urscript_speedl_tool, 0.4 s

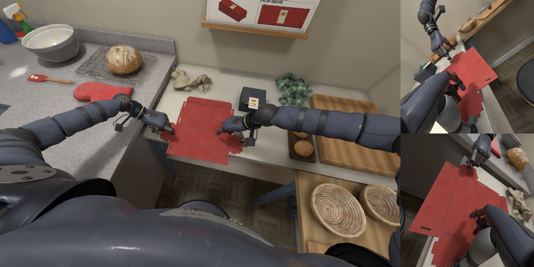R 131 590 325, 8 100 -3, -88 8 46, 71, tips 15 -12 123, 15 106 124, 6 43 75, -10 40 66, -22 39 60. L -165 615 360, 22 97 -5, -95 23 20, 37, tips 15 -11 113, 15 -83 114, 6 -44 74, -10 -40 66, -21 -39 59. Base. Camera 635, 0 86 51, 100 0 0

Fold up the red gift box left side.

speedl(in_tool([0.048, -0.028, 0.029, 0.02, -0.05, -0.56]), a=5) # right
rq_move(66) # right
set_thumb([0.000, 0.000, 0.000]) # right
set_index([0.000, 0.000, 0.000]) # right
set_middle([0.000, 0.000, 0.000]) # right
set_ring([0.000, 0.000, 0.000]) # right
set_little([0.000, 0.000, 0.000]) # right
speedl(in_tool([0.003, 0.009, 0.001, 0.12, -0.01, -0.01]), a=5) # left
rq_move(155) # left
set_thumb([0.000, 0.000, 0.000]) # left
set_index([0.000, 0.000, 0.000]) # left
set_middle([0.000, 0.000, 0.000]) # left
set_ring([0.000, 0.000, 0.000]) # left
set_little([0.000, 0.000, 0.000]) # left
set_base([0.000, 0.000, 0.000])
